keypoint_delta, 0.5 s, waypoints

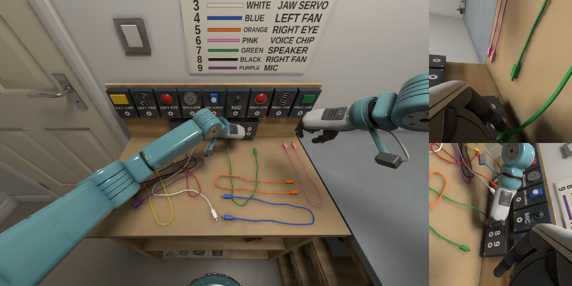R 272 300 313, 24 91 35, -82 0 57, 11, tips 15 29 124, 15 66 126, 6 43 74. L 70 437 461, -7 79 61, -99 0 -11, 0, tips 7 -44 120, 20 -58 127, 6 -36 72. Base. Head 0 46. Camera 494, 0 72 70, 100 0 0

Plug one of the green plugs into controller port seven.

R500500501496501502504501497t500500500i500501500m500500500 L499499505496500500504500501t511486494i500518493m500500500 B500499500 E501500
